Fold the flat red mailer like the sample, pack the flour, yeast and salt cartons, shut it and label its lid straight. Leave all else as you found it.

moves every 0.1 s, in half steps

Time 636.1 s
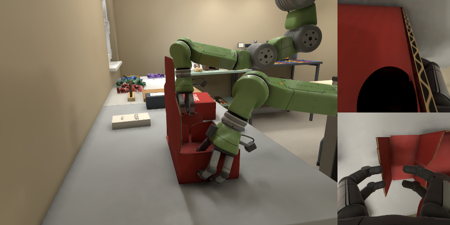C516 R516569466501599486509486401038t519472629i518526630m482526629r482473629e591515480 L521585382452588494512500401004t519513630i518493630m482492630r482513630e628533384

R493532561t500499501i500503501m500503501r500498501
R493554569t500498501i500503501m500503501r500497501
R494572557e497516516
R495574534
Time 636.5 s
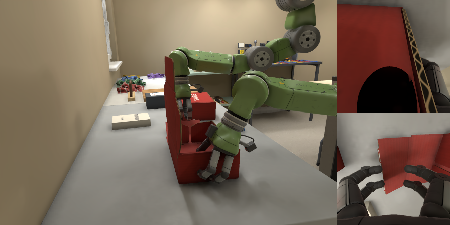C516 R515579478502599485509485402043t519470631i518529631m482529630r482471630e590518483 L521585382452588494512500401004t519513631i518493630m482492630r482513630e628533384

R499556510i500501500
R503534490
R502512473
R505498464
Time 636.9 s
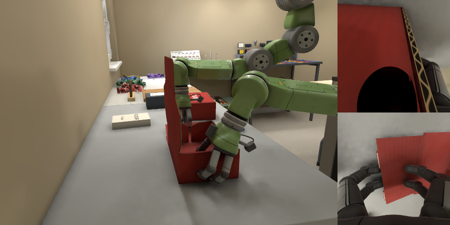C516 R515587478502599486509485401044t519470631i518530631m482530630r482470630e590520483 L521585383452588494512500401004t519513631i518493630m482492630r482513630e628533384

R504476461
R504456461
R506442456
R504432447
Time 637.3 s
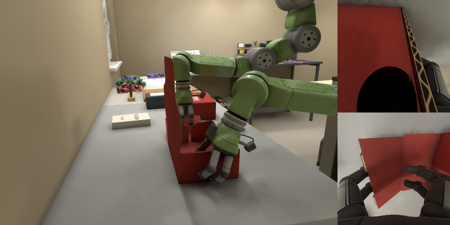C516 R515579469501599486509486401044t519470631i518530631m482530630r482470630e592519481 L521585383452588494512500401004t519513631i518493630m482492630r482513630e628533384

R507436433502500501500
R509442419504500499500t500501500
R510454411506500500500r500501500
R509466406508500501500
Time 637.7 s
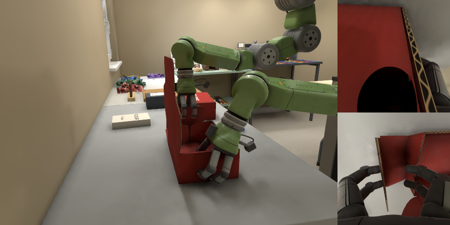C516 R517567454500599489509489401045t519469631i518530631m482530630r482469631e591515476 L521585383452588494512500401004t519513631i518493630m482492630r482513630e628533384

R510476409508500501500
R508480421508500501500t500502499
R503476457511500499500t500503499e489476475 Le513508500
R501470498511500499500
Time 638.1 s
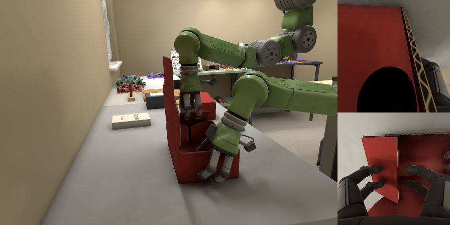C516 R518562439500600497509497400044t519469630i518530631m482530630r482470631e589512469 L521585383452588494512500401004t519513630i518493630m482492630r482513630e628533384

R495464541506500500500
R492462573502500501500
R489464595
R489472606i500497500m500497500r500503500
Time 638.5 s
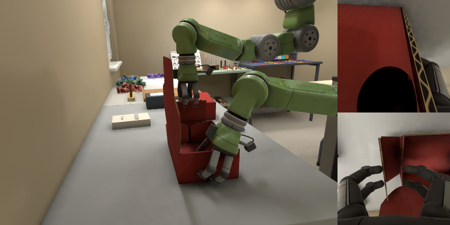C516 R517554452500600499509499400043t519471630i518530631m482530630r482470631e589507473 L521585383452588494512500401004t519513631i518493630m482492630r482513630e628533384

R488488610i500495500m500495500r500505500
R488504610500500500500t500499500i500495500r500505500
R489524606492500498500i500495500m500495500r500505500
R489538599484500497500t500502500i500498499m500498499r500502499
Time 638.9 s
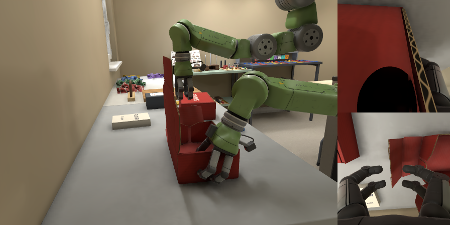C516 R515554475500600496509496400038t519471630i518525631m482525630r482475630e590507480 L521585383452588494512500401004t519513631i518493630m482492630r482513630e628533384

R490554583475500498500t500507499i500491497m500492497r500508497
R493562561471500497500t500505500i500498500m500498500r500502500
R498542533482500498500t500505501
R499516510t500503499i500495499m500495499r500505499
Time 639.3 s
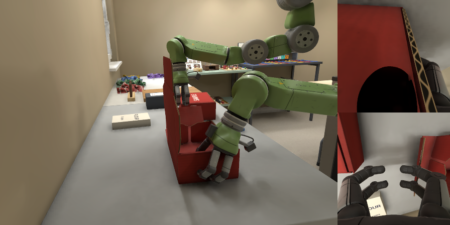C516 R514565488503598479509479403028t519476630i518521630m482521630r482479630e588511488 L521585383452588494512500401004t519513631i518493630m482492630r482513630e628533384

Rt500501501i500501501m500501501r500499501
hold
R501498498t500500501
hold
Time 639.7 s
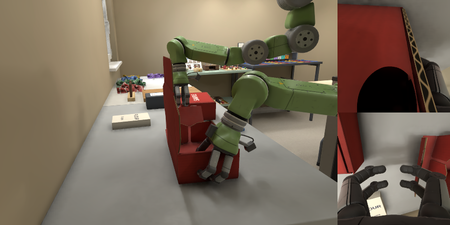C516 R514565488502598479509479403027t519478631i518521631m482521630r482479630e588512488 L521585383452588494512500401004t519513631i518493630m482492630r482513630e627533384

R502522494492500499500i500501500
R500560485480502498500
R502578473473502498500t500497500i500503500m500503500r500497500
R504564461473502498500
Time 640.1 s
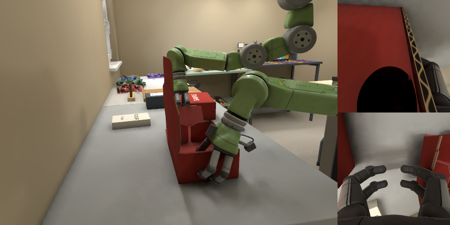C516 R514575485503595468508468406028t519478631i518522631m482522630r482478631e587516489 L521585383452588494512500401004t519513631i518493630m482492630r482513630e627533384

R506540447477500499500t500495500i500506500m500505500r500495500
R507522431485500500500m500504500r500496500
R508502421489500501500t500496500i500505500m500504500r500496500
R509480419494500500500t500496500i500505500m500504500r500496500
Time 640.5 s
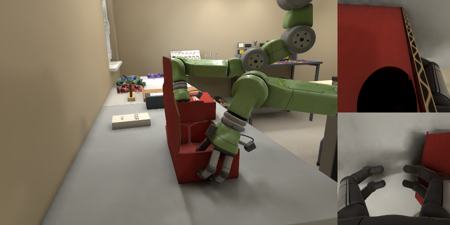C516 R515580471504590456508456410039t519473631i518527631m482527631r482473631e588520487 L521585383452588494512500401004t519513631i518493630m482492630r482513630e628533384

R508460421496500501500i500504500
R508446423i500505500
R508444421
R508454421
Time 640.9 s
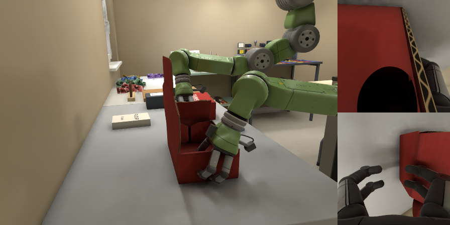C516 R516570455503589455508455411045t519470631i518531630m482530631r482470631e591519482 L521585383452588494512500401004t519513631i518493630m482492630r482513630e628533384

R509476419
R506498420
R505516437503500503500i500502501
R504526461511502512500i500502502
